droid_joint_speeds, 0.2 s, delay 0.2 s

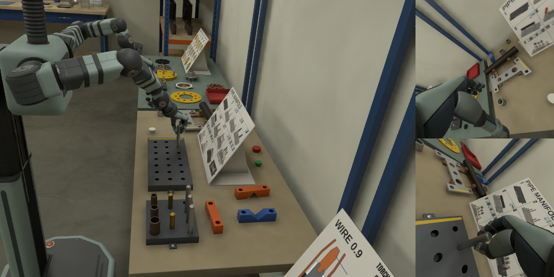R joints 104 -15 43 74 27 10 -23, 549 126 112, 3 2 -100, 87 49 4, 8, tips 12 30 104, 20 52 105, 5 48 105, -8 36 47. L joints 171 89 26 125 84 22 -33, 411 430 252, 0 0 -100, -91 -42 0, 81, tips 13 10 103, 18 -89 104, 3 -89 105, -11 -90 102. Torso joints 817. Base. Camera 400 -1251 808, 18 87 -46, 98 -16 8

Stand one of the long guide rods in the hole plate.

[-0.01, 0.00, 0.00, 0.00, -0.01, 0.01, -0.01, 1.00, 0.001, -0.005, 0.000, 0.000, 0.000, 0.000, 0.000, 0.000, 0.000, 0.000, 0.000, 0.000, 0.00, 0.00, 0.00, 0.00, -0.01, 0.01, 0.00, 0.00, 0.000, 0.000, 0.000, 0.000, 0.000, 0.000, 0.000, 0.000, 0.000, 0.000, 0.000, 0.000, 0.002, 0.000, 0.000, 0.00]
